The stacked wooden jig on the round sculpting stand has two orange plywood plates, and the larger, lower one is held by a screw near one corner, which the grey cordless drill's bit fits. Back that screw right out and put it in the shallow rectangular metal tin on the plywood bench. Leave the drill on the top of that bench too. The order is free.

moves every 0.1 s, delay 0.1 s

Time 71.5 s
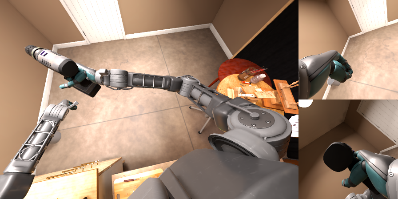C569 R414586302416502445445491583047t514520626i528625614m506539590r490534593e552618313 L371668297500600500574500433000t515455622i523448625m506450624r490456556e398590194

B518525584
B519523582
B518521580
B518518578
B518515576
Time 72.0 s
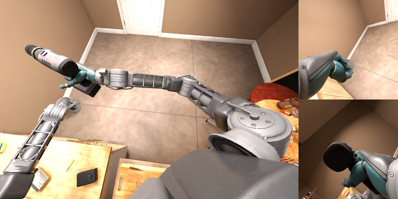C569 R414585302416501445445491583047t514520626i528625614m506539590r490534593e552618313 L371668297500600500574500433000t515455622i523448625m506450624r490456556e398590194

B517513573
B516512569
B515510566
B515508563
B513506560
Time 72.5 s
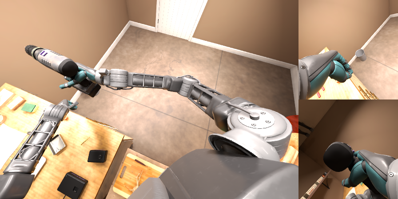C569 R414586302416501445445491583047t514520626i528625614m506539590r490534593e552618313 L371668297500600500574500433000t515455622i523448625m506450624r490456556e398590194

B512505557
B511504553
B510503548
B508503544
B507502540
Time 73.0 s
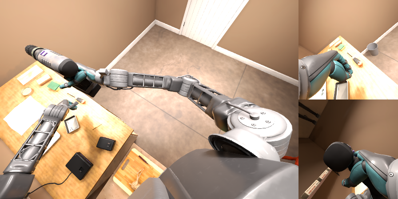C569 R414585302416501445445491583047t514520626i528625614m506539590r490534593e552618313 L371668297500600500574500433000t515455622i523448625m506450624r490456556e398590194

B506501536
B505501532
B504501527
B503500522
B502500518
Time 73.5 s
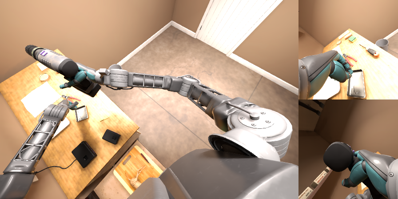C569 R414586302416502445445491583047t514520626i528625614m506539590r490534593e552618313 L371668297500600500574500433000t515455622i523448625m506450624r490456556e398590194

B502501513
B501500508
B501500504
hold
hold
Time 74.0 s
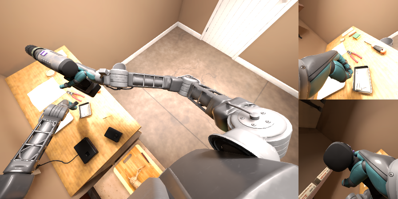C569 R414586302416502445445491583047t514520626i528625614m506539590r490534593e552618313 L372668297500600500574500433000t515455622i523448625m506450624r490456556e398590194

hold
hold
hold
hold
R498509502500500500500e499507493 L499502502500501500500
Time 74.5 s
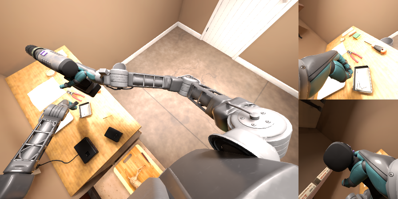C569 R414586302416502445445491583047t514520626i528625614m506539590r490534593e552618313 L371668297500600499574500433000t515455622i523448625m506450624r490456556e398590194

R495520503500501500500e499516485 L498505503500503500500
R492535504e498522478 L498509503500505500500
R491540505502501500500e496523475 L497511505500507500500
R490548507502502500500e496521474 L497512506501508500500
R489549506502502500500e495517477 L498514506501508500500
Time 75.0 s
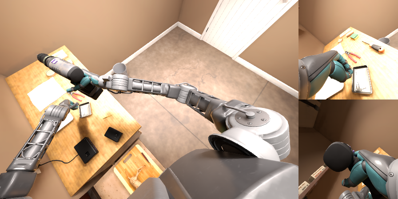C569 R412599304416500446446492584047t514520626i528626614m506539590r490534593e551627304 L371671298500600499570500428000t515455622i523448625m506450624r490456556e399592195

R489549506502502500500e494512482 L497514506500508500500
R489550506502502500500e493507488 L497513507500507500500
R489549506502502500500 L496512506500507500500
R489548506502502499500 L497513506501508500500
R490545505502502499500 L497513505501507500500
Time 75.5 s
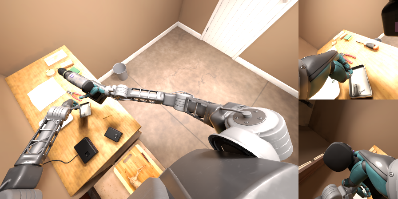C569 R406628307414499449449492586047t514520626i528626614m506539590r490534593e548632296 L370679301500600500559500419000t515455622i523448625m506450624r490456556e402595199

R492542504e485491505 L498514505500505500500
R494538503 L498516504500503500500
R496533504 L499517503
R498531501 L499519500
R499531500 L499519500
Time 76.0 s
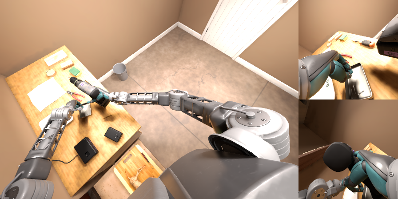C569 R403651308413499451451492587047t514520626i528626614m506539590r490534593e540628297 L369687303500600500552500415000t515455622i523448625m506450624r490456556e406599204

R498529501 L499518501
R498526501 L499516501
R498516501 L499511501
R499508501 L499506501
R498502501 L499502501
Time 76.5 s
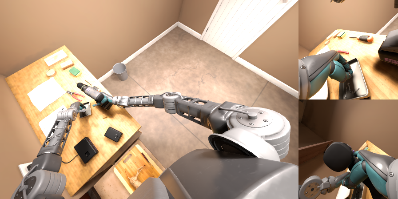C569 R403666308413500451451492587047t514520626i528626614m506539590r490534593e532627293 L369696302500600500552500415000t515455622i523448625m506450624r490456556e411604208

R498499502
hold
L499499501
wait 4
L499498502
hold
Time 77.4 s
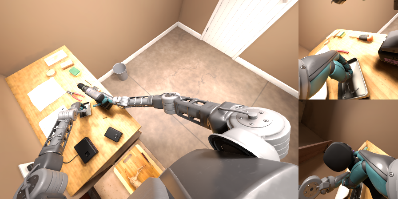C569 R403667308413500451451492587047t514520626i528626614m506539590r490534593e531626292 L369697303500600500552500415000t515455622i523448625m506450624r490456556e412605209

hold
hold
R499498501 L499499501500501500500t501498499i500502499m499500500r500501501
R499499501 Lt500506501i500495500m500493501r500502504
R498500501503500499500 Lt500515502i502487501m500486502r500504507
R498501501 Lt500518502i501487501m500484502r500502506
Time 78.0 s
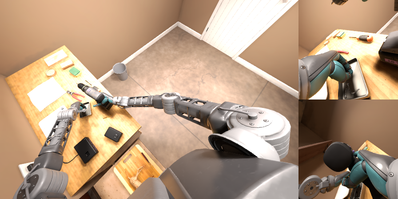C569 R403668308413500451451492587047t514520626i528626614m506539590r490534593e531626292 L369697303500600500551500414000t515456622i524448625m506449624r490457557e412604209

R498502501504500499500 Li500489500m500489501r500501506
R498502501 Lr500500504
R498502501
R498502502
R499503502
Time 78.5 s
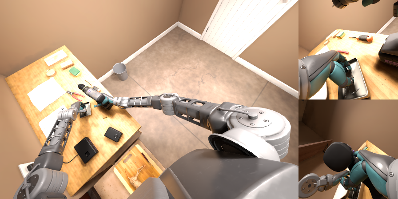C569 R403670308413501451451491587047t514520626i528626614m506539590r490534593e528626291 L369697303500600500551500414025t515474624i524433625m506433626r490460566e412604209

R498502501
R498503501
R499499500500500500500
R500499501501500499500
hold
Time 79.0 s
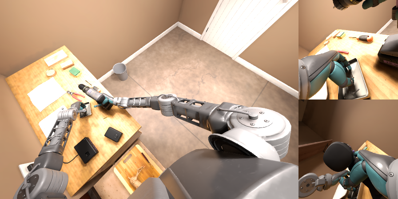C569 R403671309413500451451490587048t514520626i529626614m506539590r490534593e526625290 L369697303500600500551500414026t515474624i524433625m506433626r490460566e412605209

hold
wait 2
R500499501502500499500t497511499i499502499m500495492r501495495
Rt498482499i490493505m500506510r499509511
Rt496473498m499507510
R499499501t494469496m499508510r499510510
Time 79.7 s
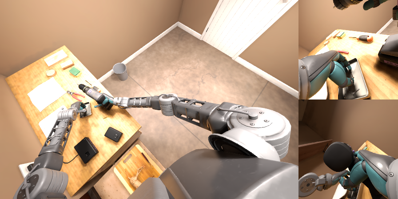C569 R403670309413501451451490587054t514513626i523623615m506541594r489537599e527626290 L369697303500600500551500414026t515474624i524433625m506433626r490460566e412605209

Rt494472493m499510510r500512509
Rt497480493m500510510r500513509
Rm499511509r500513508
Rt500497498m498512508r500514507
Rt501501500m498513508r500515506
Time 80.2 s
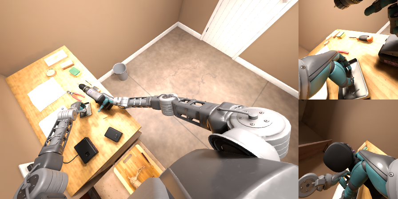C569 R403670309413501451451490587094t508477618i518619618m504554608r489556613e527626290 L369697303500600500551500414026t515474624i524433625m506433626r490460566e412605209

Rm499513507r500515505
Rt501503502m501514506r499516504
Rt500503502m501515505r499516503
Rt499502501m501515504r499517502
Rt500501501m500516503r500517500 L500499500
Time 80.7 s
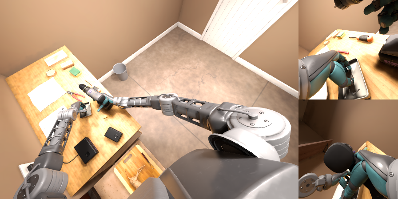C569 R403670309413502451451489587096t509481620i519618618m504576619r488580621e527626290 L369697303500600500551500414026t515474624i524433625m506433626r490460566e412605209

Rm500516502r500517499 L500492500
Rm500517501r499517498 L500485500
Rm500517500r499515497 L499487499
Rm500517499r499512498
Rm500516498r500508499
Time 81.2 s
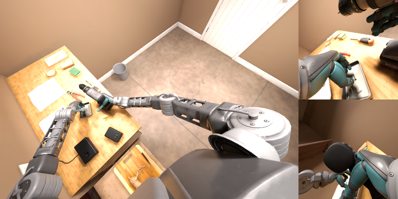C569 R403670309413502451451489587096t509481620i519618618m504602622r487606619e527626290 L369692303500600500552500414026t515474624i524433625m506433626r490460566e409602207

Rm500512498r500506499
R501500500m500509499r500506499 L500499500
R502500502r500506499 L500496499
R504501504 L500491499
R508501506 L499484500
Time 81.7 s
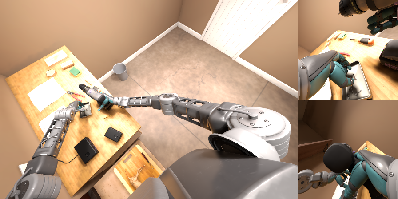C569 R403671309413502451451489586096t509481620i519618619m504618620r487617617e528626291 L369691303500600500551500414026t515474624i524433625m506433626r490460566e409602206

R512501509m500501501 L500479501
R518501513m500501502r499500500 L500476500
R523499515m500501502 L500474499
R530499518 L500471500
R534499520m500500501 L501470500
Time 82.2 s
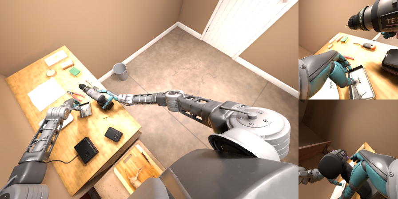C569 R412671315413503451451489587096t509481620i519617619m504620622r486618617e536627296 L369679303500600500551500414026t515474624i524433625m506433626r490460566e404597201

R535500520 L500469500e490483492
R530499517 L500473500
R520500511 L499482500
R511500506 L501491500
R504500502
